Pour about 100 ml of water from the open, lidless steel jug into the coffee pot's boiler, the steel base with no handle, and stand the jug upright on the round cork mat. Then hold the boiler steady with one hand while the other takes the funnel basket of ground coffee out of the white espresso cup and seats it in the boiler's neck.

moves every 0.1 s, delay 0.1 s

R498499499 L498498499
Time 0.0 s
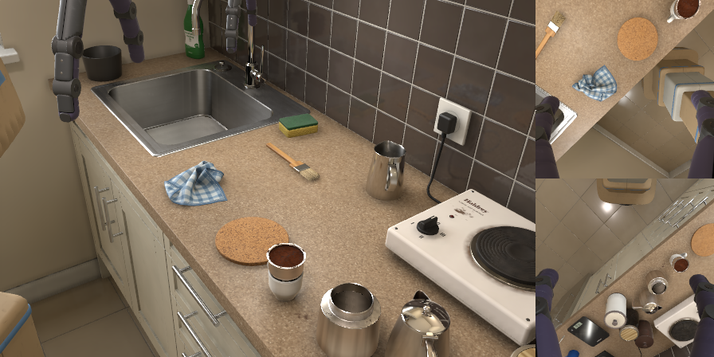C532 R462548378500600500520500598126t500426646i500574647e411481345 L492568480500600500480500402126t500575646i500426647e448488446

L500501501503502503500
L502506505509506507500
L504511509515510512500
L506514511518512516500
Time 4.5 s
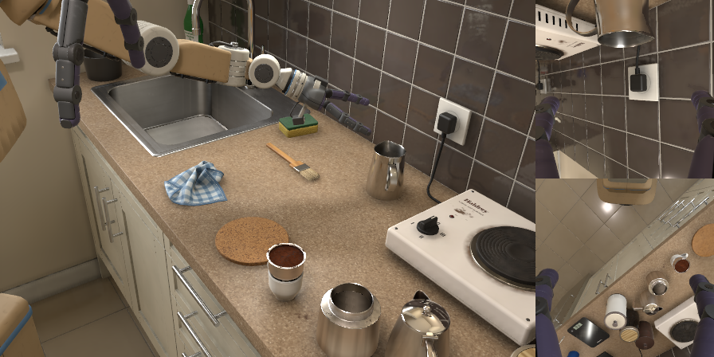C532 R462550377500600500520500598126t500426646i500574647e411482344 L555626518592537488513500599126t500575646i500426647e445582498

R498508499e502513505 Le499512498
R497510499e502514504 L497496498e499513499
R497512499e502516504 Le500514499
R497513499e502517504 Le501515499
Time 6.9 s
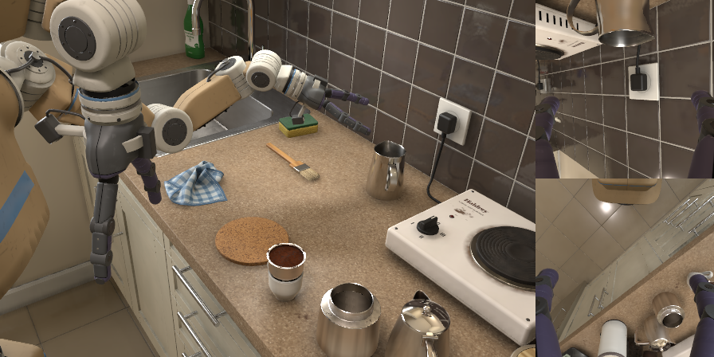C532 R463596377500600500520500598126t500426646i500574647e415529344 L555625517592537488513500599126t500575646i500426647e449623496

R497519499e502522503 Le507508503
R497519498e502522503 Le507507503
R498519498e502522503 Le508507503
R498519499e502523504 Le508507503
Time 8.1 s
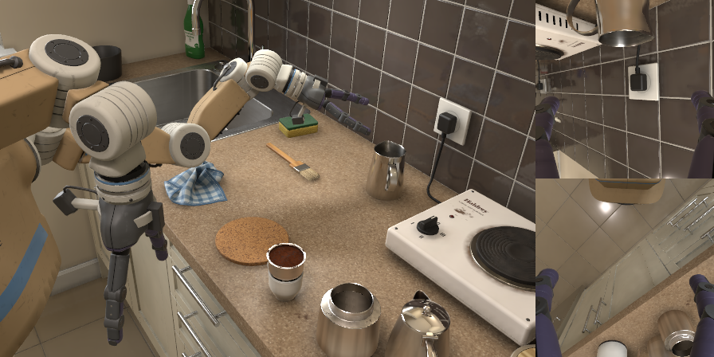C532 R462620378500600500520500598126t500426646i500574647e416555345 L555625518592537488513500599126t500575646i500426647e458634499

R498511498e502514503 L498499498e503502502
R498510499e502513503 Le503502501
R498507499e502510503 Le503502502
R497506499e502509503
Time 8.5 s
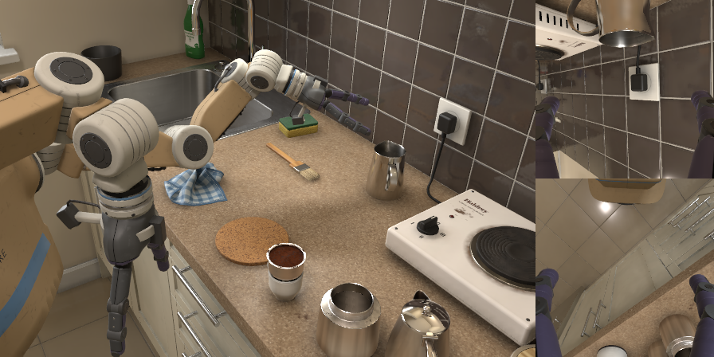C532 R463625377500600500520500598126t500426646i500574647e416561345 L555625517592537488513500599126t500575646i500426647e459635499

R497505499e502508503
R498504499e502507504
Re502505504
hold
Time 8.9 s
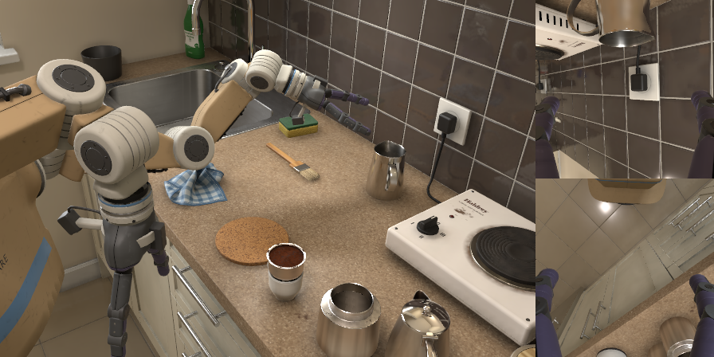C532 R462626378500600500520500598126t500426646i500574647e417563345 L555625517592537488513500599126t500575646i500426647e460636499

hold
hold
L499513499501500503500t500499501i500502501
L500528498501500507500t500492503i500512504
L502539498501500509500t500496500i500505500
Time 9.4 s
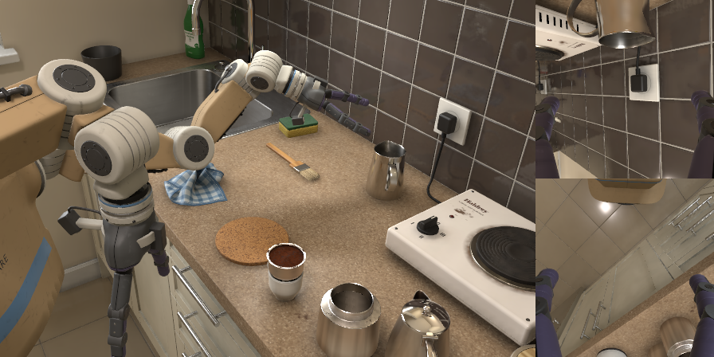C532 R462626378500600500520500598126t500426646i500574647e417563345 L555627517591539488513500599126t500574646i500426647e459636500

L505542497502500509500t500491499i500508499
L512539496501500506500t500493499i500504499
L520533495501500503500t500492501i500512502
L522524495t500501499i500502499
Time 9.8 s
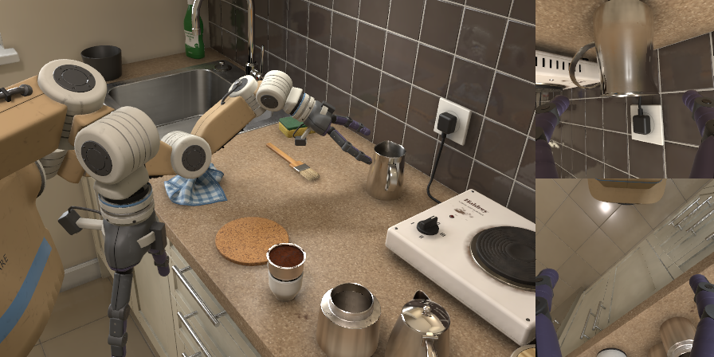C532 R462626378500600500520500598126t500426646i500574647e417563345 L558645517586549488513500599111t500564647i500436648e458640500

L520517496t500500499
L516510497t500500499i500499498
L513507497t500497500i500501500
L507502497t500490501i500515501
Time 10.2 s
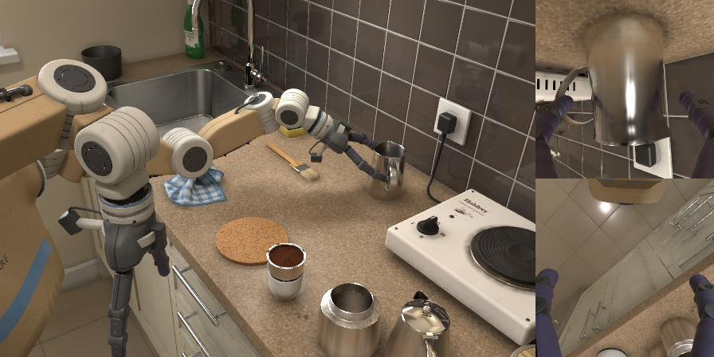C532 R462626378500600500520500598126t500426646i500574647e417563345 L567654516585551488514500599106t500562646i500440647e459638499

Lt500499500i500501500
Lt500494500i500508500
Lt500499499i500502499
Lt500491499i500509499
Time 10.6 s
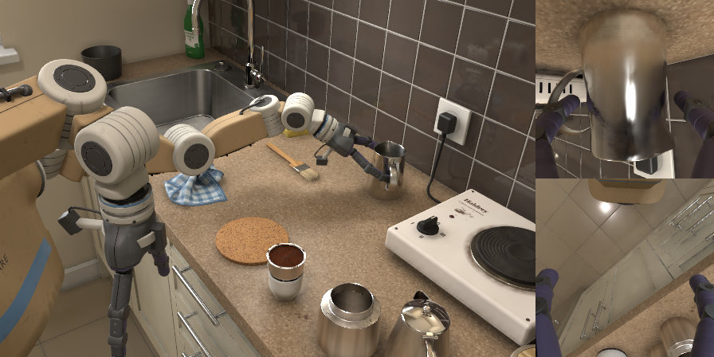C532 R462626378500600500520500598126t500426646i500574647e417563345 L570655515586550489513499599094t500557647i500446648e460636499

Lt500491499i500510499
Lt500490500i500511500
Lt500500501i500503500
Lt500488500i500521497
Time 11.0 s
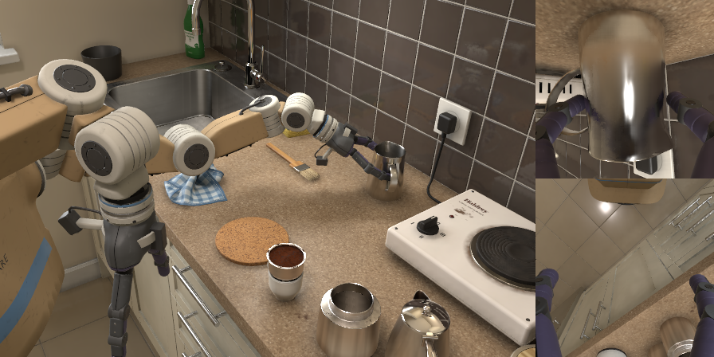C532 R462627378500600500520500598126t500426646i500574647e417563345 L570655515586550489513499599077t500549646i500455647e460636499

Lt500475497i500539491
L498498499t500467494i500546486
Lt500468495
Lt500463492i500549483
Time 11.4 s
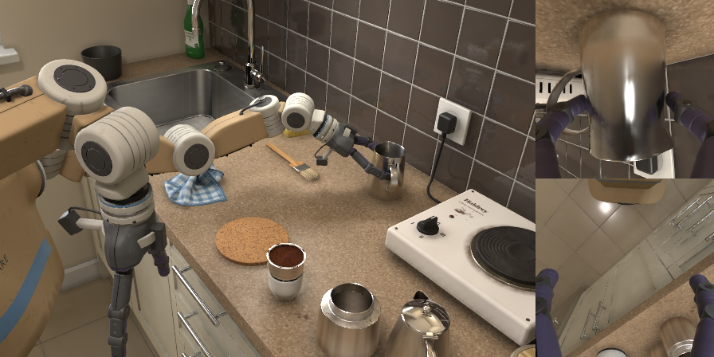C532 R462627378500600500520500598126t500426646i500574647e417563345 L570655515586550489513499599074t500548646i500457646e460636499

hold
hold
hold
L497498498500500500500
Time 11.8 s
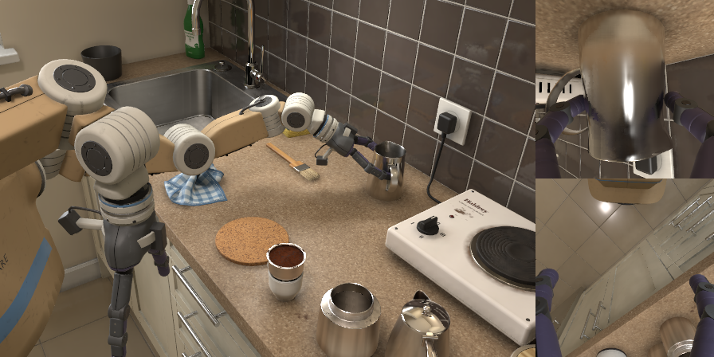C532 R462627378500600500520500598126t500426646i500574647e417563345 L570655515586550489513500599074t500547646i500457646e460636499

L496497497
L495496497
L496496497
hold
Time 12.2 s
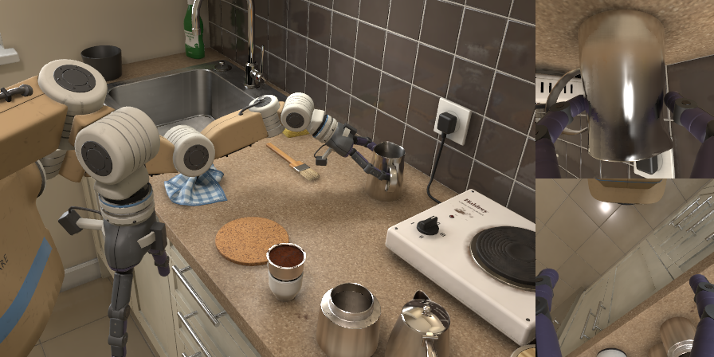C532 R463627378500600500520500598126t500426646i500574647e417563345 L569655515586551489513500599074t500547646i500457646e460637498

hold
L497494499
L492486499
L486476498500501500500e500501498
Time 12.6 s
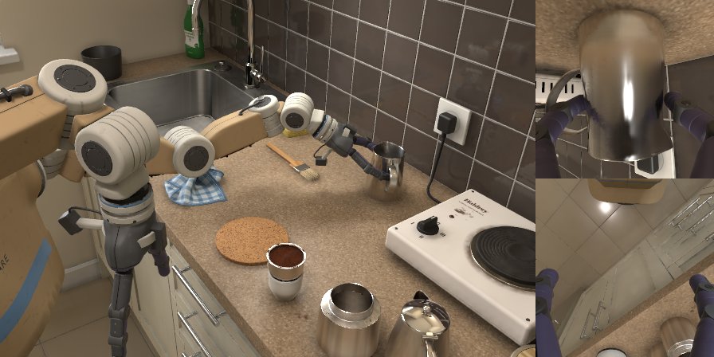C532 R463627378500600500520500598126t500426646i500574647e417563345 L569655515586551489513500599074t500547646i500457646e460637498

L473472497500503500500e498504501
L463471496500504500500e497504503
L466478498500504500500
L477485498
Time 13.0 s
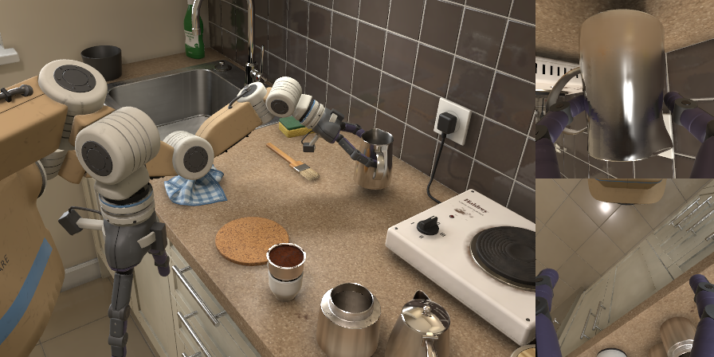C532 R462626378500600500520500598126t500426646i500574647e417563345 L560645514585550486516500599074t500547646i500457646e459640499

L482488497500503500500
L483489497500503500500
L484483501500502498500e491493517
L483484497500503499500e476488539
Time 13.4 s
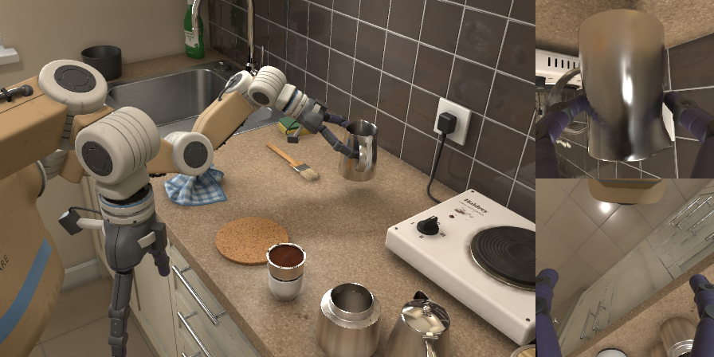C532 R463627378500600500520500598126t500426646i500574647e417563345 L552641514585550483520499598074t500547646i500457646e459639499

L479485482498508502500e468479548
L476484468495513504500e472472539
L478479460494517503500e483469525
L482476457493518503500e492469513
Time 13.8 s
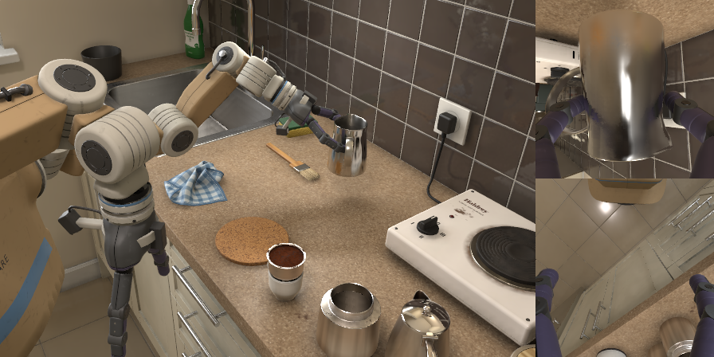C532 R462626378500600500520500598126t500426646i500574647e417563345 L543633505581551471531503595074t500547646i500457646e447628517

L484476456493518503500e498470506
L484474456493518503500e501472500
L484474456493517502500e505475498
L485474455493517502500e507476495
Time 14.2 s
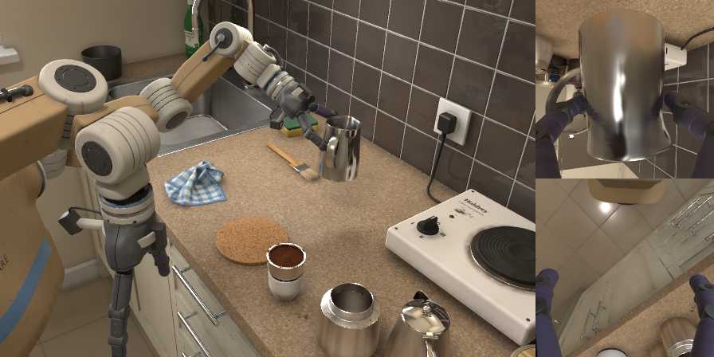C532 R463627378500600500520500598126t500426646i500574647e417563345 L537624486569550448554513583074t500547646i500457646e447617519

L485474454493518503500e510475491
L485477454493517503500e511477487
L486487452493515504500e511488488
L488498450493512507500e510495490
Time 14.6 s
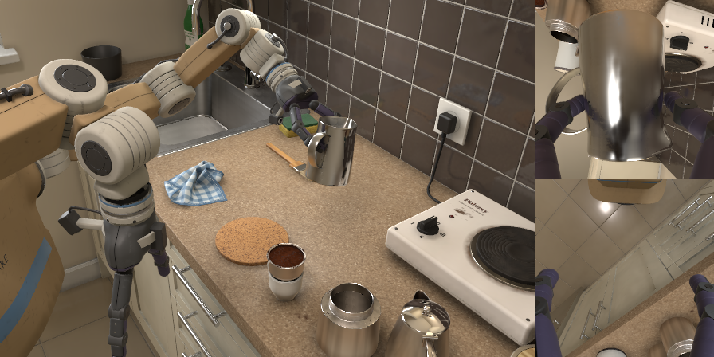C532 R462627378500600500520500598126t500426646i500574647e417563345 L532616469554547430570522568074t500547646i500457646e449610516

L488505449493511509500e510498490
L488508449492510509500e509502491
L489510450492509509500e510505489
L488512449493509509500e514509485
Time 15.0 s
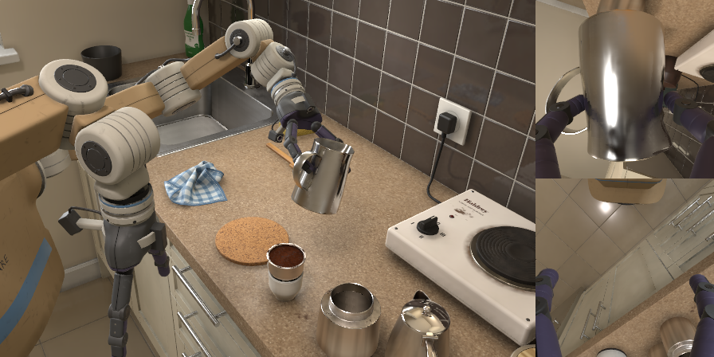C532 R462627378500600500520500598126t500426646i500574647e417563345 L527617447536545418576537553074t500547646i500457646e453609512

L488511448493509509500e517511480
L489510449492509509500
L489511450492509509500
L489511450493509509500
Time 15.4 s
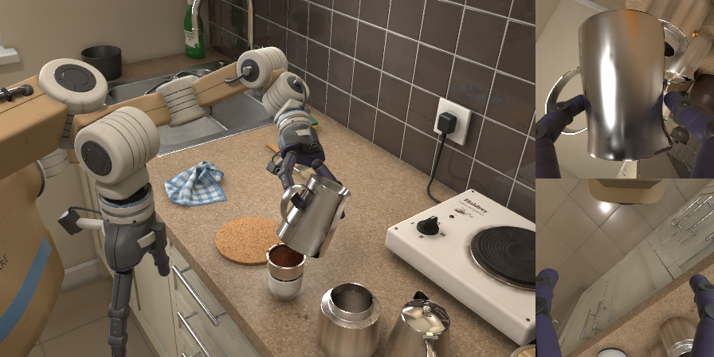C532 R463626378500600500520500598126t500426646i500574647e417563345 L522623425518539410576552538074t500547646i500457646e459613505

L489510452493509509500
L489510453493509509500
L491508462494507507500
L493505472496504505500
